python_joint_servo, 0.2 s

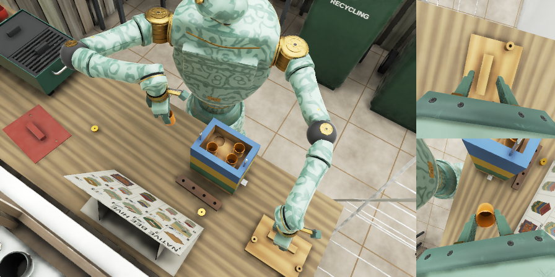R joints 109 45 -78 127 142 -110 15, 391 -130 237, -3 16 -99, 97 26 1, 39. L joints 97 32 -93 50 -135 98 61, 679 368 80, 9 24 -97, 94 -33 0, 50. Torso joints 226. Base. Camera 940 78 1175, -47 -5 -88, -22 97 7
right.servo_j([1.909, 0.787, -1.368, 2.223, 2.481, -1.928, 0.259])
right.gripper.move(0.039)
left.servo_j([1.694, 0.552, -1.627, 0.874, -2.354, 1.713, 1.070])
left.gripper.move(0.050)
torso.move(0.226)
base.move(0.000, 0.000, 0.000)

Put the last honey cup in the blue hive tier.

right.servo_j([1.977, 0.581, -1.377, 2.166, 2.514, -1.921, 0.297])
right.gripper.move(0.036)
left.servo_j([1.694, 0.553, -1.627, 0.875, -2.354, 1.713, 1.070])
